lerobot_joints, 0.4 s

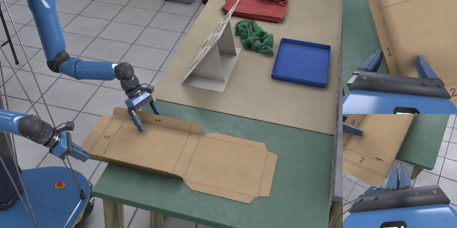R joints 14 -23 127 32 -71 134, 419 -187 843, 62 36 -70, 50 -87 -1, 10. L joints -10 2 103 4 -72 162, 556 117 805, 52 -15 -84, -43 -89 -11, 90. Torso joints 643. Base. Camera 1056 -1324 1999, -22 77 -60, 96 30 3
{"right_j1.pos": 14.2, "right_j2.pos": -23.2, "right_j3.pos": 126.9, "right_j4.pos": 32.1, "right_j5.pos": -70.7, "right_j6.pos": 134.4, "right_grip.pos": 10, "left_j1.pos": -10.1, "left_j2.pos": 2.3, "left_j3.pos": 102.6, "left_j4.pos": 3.5, "left_j5.pos": -72.4, "left_j6.pos": 162.4, "left_grip.pos": 96, "t1.pos": 643.1, "forward.pos": 0.0, "left.pos": 0.0, "turn_left.pos": 0.0}

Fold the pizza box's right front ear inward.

{"right_j1.pos": 6.5, "right_j2.pos": -26.5, "right_j3.pos": 124.0, "right_j4.pos": 29.0, "right_j5.pos": -61.7, "right_j6.pos": 138.2, "right_grip.pos": 1, "left_j1.pos": -10.2, "left_j2.pos": 2.3, "left_j3.pos": 101.8, "left_j4.pos": 3.2, "left_j5.pos": -72.0, "left_j6.pos": 162.3, "left_grip.pos": 96, "t1.pos": 642.5, "forward.pos": 0.2, "left.pos": 0.0, "turn_left.pos": 0.0}
